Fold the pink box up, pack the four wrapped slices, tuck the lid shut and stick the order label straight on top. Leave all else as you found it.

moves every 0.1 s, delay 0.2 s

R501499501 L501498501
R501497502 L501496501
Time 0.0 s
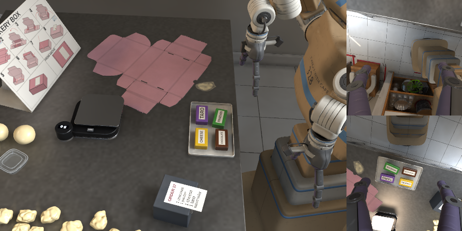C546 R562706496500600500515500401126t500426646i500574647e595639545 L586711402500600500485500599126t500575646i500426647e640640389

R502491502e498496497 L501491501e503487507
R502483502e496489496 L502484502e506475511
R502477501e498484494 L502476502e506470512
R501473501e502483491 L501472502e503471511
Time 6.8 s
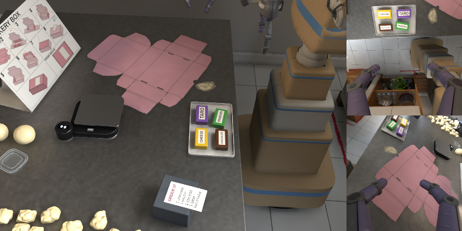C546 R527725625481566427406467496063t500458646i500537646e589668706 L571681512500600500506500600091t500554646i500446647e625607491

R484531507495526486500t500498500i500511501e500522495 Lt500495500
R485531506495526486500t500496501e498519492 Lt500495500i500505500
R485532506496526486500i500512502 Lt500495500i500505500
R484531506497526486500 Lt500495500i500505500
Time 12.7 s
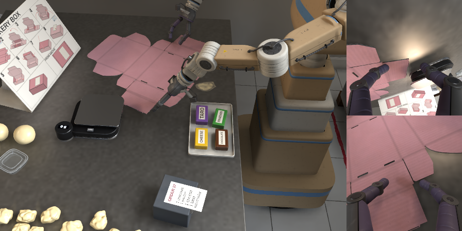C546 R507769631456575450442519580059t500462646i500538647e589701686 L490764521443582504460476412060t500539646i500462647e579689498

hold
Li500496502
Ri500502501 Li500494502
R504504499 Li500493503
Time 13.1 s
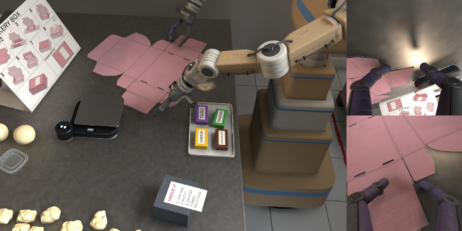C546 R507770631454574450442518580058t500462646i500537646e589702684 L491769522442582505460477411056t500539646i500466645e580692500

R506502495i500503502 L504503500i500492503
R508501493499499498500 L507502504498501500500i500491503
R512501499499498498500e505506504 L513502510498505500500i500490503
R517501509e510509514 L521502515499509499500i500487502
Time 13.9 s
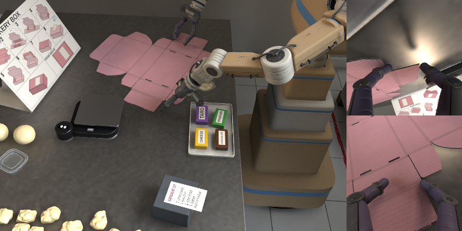C546 R513770634455574450440517578059t500462646i500538647e593706691 L499769529443582512449476418053t500539646i500469646e583692493

R523502525i500501500 L537503526499518499500i500481501
R523502524500498499500 L539503527499519499500i500480500
R523502524500497499500 L540503528499519499500i500480500
R523502523499497498500 L542504528499520499500i500480500
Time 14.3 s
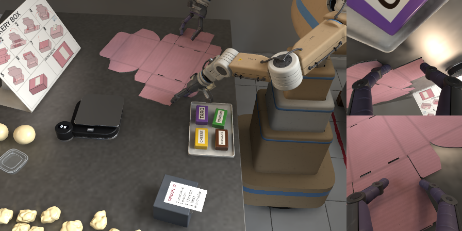C546 R522770644457574448437517576059t500462646i500537647e600707702 L512769539447581524431475432056t500539646i500466647e587692487

R524502522499497498500i500501500 L544504528500521499500
R525502520500497498500 L544504527500521499500
R524502518500497498500 L543504526499521499500i500482500e502499497
R524502517499497499500 L544504526499521500500
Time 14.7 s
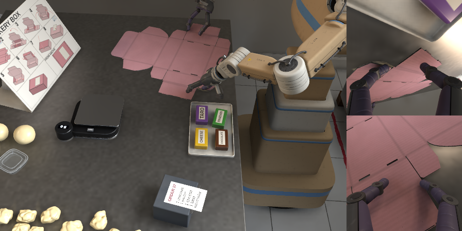C546 R531770653460574446434517573060t500462646i500538647e608707711 L529769551456581538415476454060t500539646i500462646e591692482

R524502516499497499500 L544504525499520500500
R524502514500497498500 L544504523499520500500i500483501
R523502511500497498500i500499500 L543504521499519500500
R522502509500497498500 L541504519500518500500
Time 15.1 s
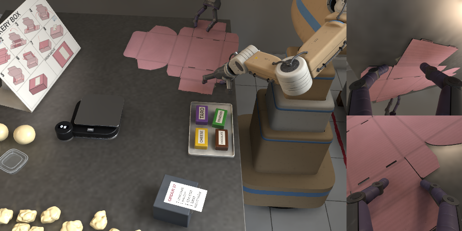C546 R540770660462574445431517571061t500462646i500539647e616706719 L547769561469582549405476480061t500539646i500461646e592692481

R522502508500497498500 L540504517502516501500
R520501506499497498500e509494509 L538504514504512502500
R519501505e508494508 L535503511505507503500
R518501504500498498500 L531500508506502503500i500493500
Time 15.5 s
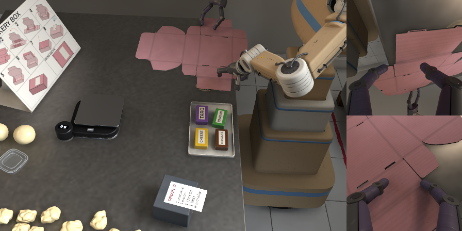C546 R548770664464574443428517568061t500462646i500539646e622705723 L563769569481580557403475503064t500539646i500458647e593693480

R516502503500498499500 L527498506505500502500i500501500
R514502502i500499501 L522499504504500501500i500510500
L513499503i500514499
R505501500 Li500513499
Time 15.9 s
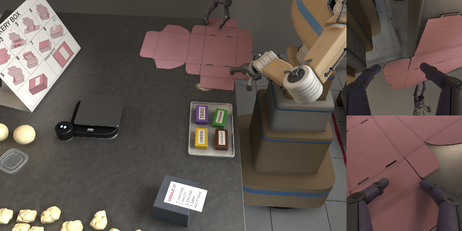C546 R554770665466574442427517566060t500462646i500538646e627702727 L576770573481575563404472504074t500539646i500449647e600698476

Ri500499500
Li500504500
hold
hold
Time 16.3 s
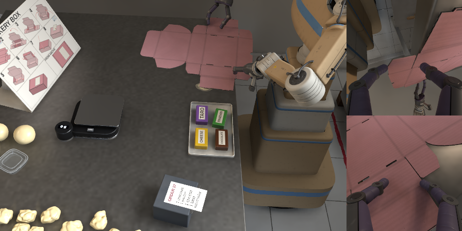C546 R555770665466574442427517566060t500462646i500538647e627702727 L577770573481575564404472504062t500539646i500461646e601698476

R499491500 L493488495499500500500
R494483501500501498500 L483480491497500499500
R490489501500502499500 L475487487496501499500
R491503500500502500500 L474501486495501499500e487488505
R495510500i500501500 L483510491
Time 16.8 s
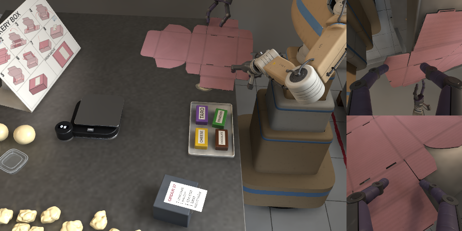C546 R553766666466574442427518566059t500462646i500537647e626701728 L574765571481576562404473505061t500539646i500462647e599695475

R500511499500501500500 L495514498
R502507499 L501509500
L501502500
hold
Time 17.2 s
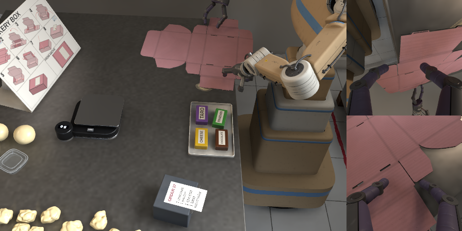C546 R550770666465574443429518568059t500462646i500537646e624703726 L566769567483579559404474507060t500539646i500462647e596693477

hold
R505501496500499499500i500502501 L501499503
R508501493 L503499507
R511501496500499499500 L508499508501500500500
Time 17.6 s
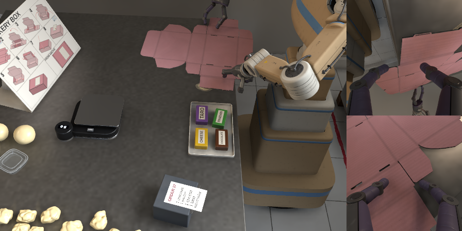C546 R551770665465574443428518568059t500462646i500538646e624703726 L566770568483579559404474507060t500539646i500462647e596694478

R513502502500498499500i500500501 L514499507502500500500
R511502503 L518498506504500501500
R508502502 L520499506504500501500
Ri500498500 L519499505503500501500
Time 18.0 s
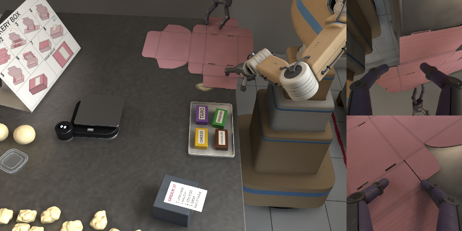C546 R554770665465574443427517566061t500462646i500540647e626703727 L570770571483577561404474506060t500539646i500462647e596695478

R505502500 L516499504502500501500
L510499503
Ri500498500
Ri500497500 L501499500501500500500
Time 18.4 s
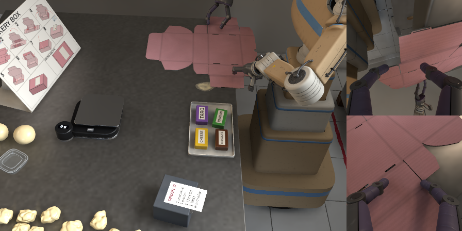C546 R555770665465574443427517566061t500462646i500540647e627702727 L577770573482575564404472505060t500539646i500462647e600698476

hold
L501499500
R502500500499500498500t500501500 L503497499500501502500t500494500i500506500
R497490505498500498500t500505499i500493499 L511489491501507511500t500497500i500504500
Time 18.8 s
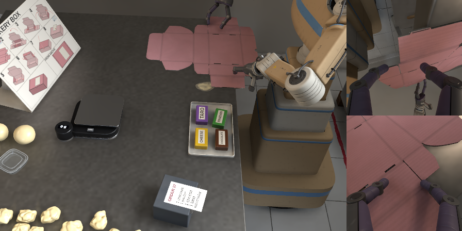C546 R555770665465574443427517566061t500462646i500539646e627702727 L577770573482574564404472505061t500539646i500461647e601698476

R491481510496501498500t500510498i500486498 L521483483502513521500t500488499i500518497
R483480514491504497500t500519496i500474494 L527488483503516526500t500478494i500532490
R477487517486506494500t500521495i500472492 L529497487503518528500t500496500i500505500
R473491518483506494500t500500501i500499501 L528503489503518529500t500497500i500503500
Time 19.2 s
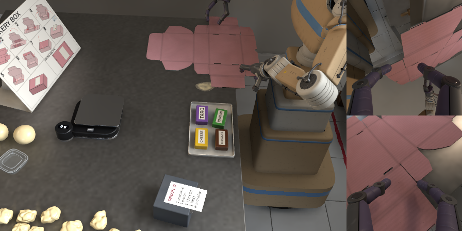C546 R552765668466572440428522566045t500468645i500530645e626701728 L583765569476569568413453516043t500531645i500472646e608696470

R473492518482507494500t500492503i500512504 L526505490503518529500t500508503i500486505
R478494515482508494500i500516506 L521506494503518529500
R483498511481508493500 L516508498504518529500
R488503506481508493500 L508510504504518528500e497513507
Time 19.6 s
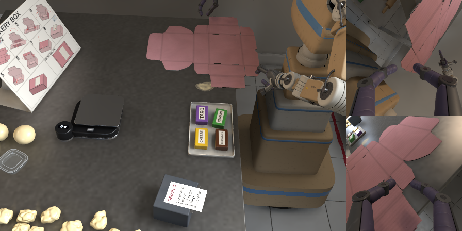C546 R541761676466558426438545564032t500474645i500523645e618701724 L594766564470554579447422533033t500526645i500477645e622696464

R492505503483508494500 L501510507503516526500
R496503502490505496500 L499507506501510517500
L501502502500504506500
hold
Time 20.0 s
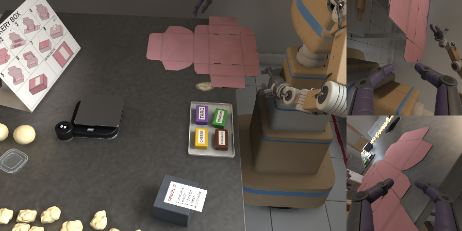C546 R535762678461540417450567555040t500472646i500528647e605701714 L596771566473538588491407537039t500528646i500472647e622702467

hold
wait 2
L500499500
R502499499
L500499499
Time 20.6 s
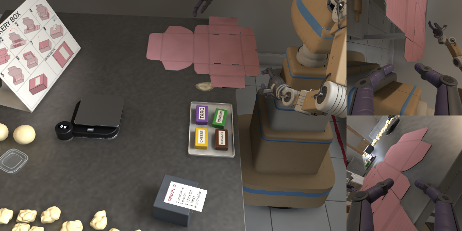C546 R535762678461540417450567555040t500472646i500528647e605701714 L597771566473538589492407537039t500528646i500472647e622702467

hold
hold
hold
L499502520
L497505540i500501500
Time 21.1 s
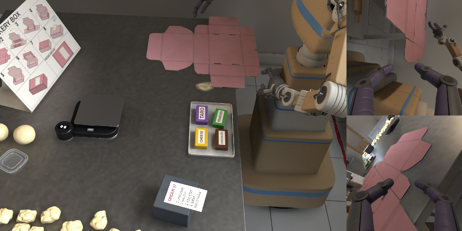C546 R535762678461540417450567555040t500472646i500528647e605701714 L596771566473538589492407537039t500528646i500472647e622702466

L497506547t500496500i500507499
L497506545i500505500
L498503543t500496500i500505500
L499501538t500496500i500504500
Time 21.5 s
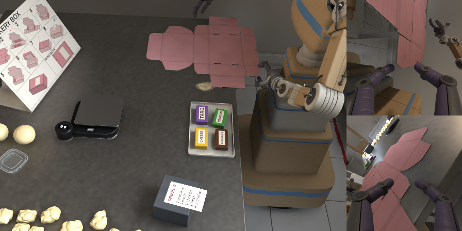C546 R535762678461540417450567555040t500472646i500528647e605701714 L595773582473537589492407537035t500526646i500475646e618711474

L500500523t500496500i500504500
L500499508t500496500
Lt500494498i500509497
Lt500497500i500504500
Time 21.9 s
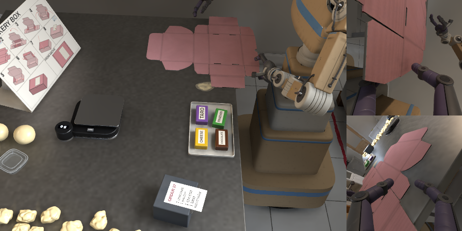C546 R535763678461540417450567555040t500472646i500528647e605701714 L594774596473538589492407537025t500521646i500480646e615720484

Lt500497501i500503501
Li500501502
L501499499t500497501i500503501
Lt500495500i500505500
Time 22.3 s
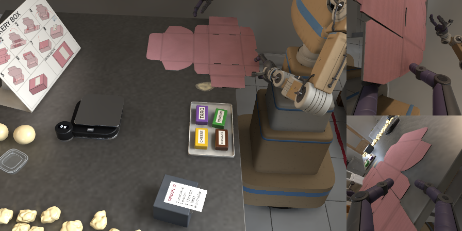C546 R535762678461540417450567555040t500472646i500528647e605701714 L594774596473538589492407537016t500517646i500484646e615720485

Lt500495500i500506500
Lt500495500i500506500
Lt500495500i500505500
Lt500495500i500506500
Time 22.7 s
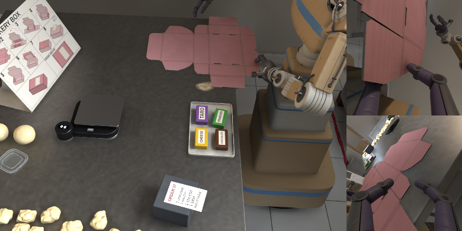C546 R535762678461540417450567555040t500472646i500528647e605701714 L594774596473538589492407537006t500512646i500489647e615720485

Lt500499499i500502499
Lt500492496i500513494
Lt500484491i500524486
Lt500479488i500530480
Lt500480489i500529481
